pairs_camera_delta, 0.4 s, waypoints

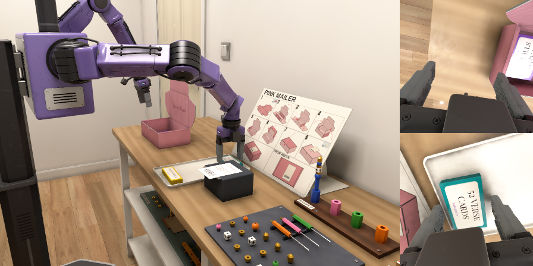R 113 94 1190, 0 95 30, -92 11 -38, 75. L -277 -155 1606, 15 92 37, 47 26 -84, 94. Base. Camera 474, 0 -95 -30

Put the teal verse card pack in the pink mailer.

R: position x=+0 y=+4 z=+1 rotation rx=+0.1 ry=+0.0 rz=-0.1 | L: position x=+0 y=+0 z=+0 | base forward=+0 left=+0 turn_left=+0.0
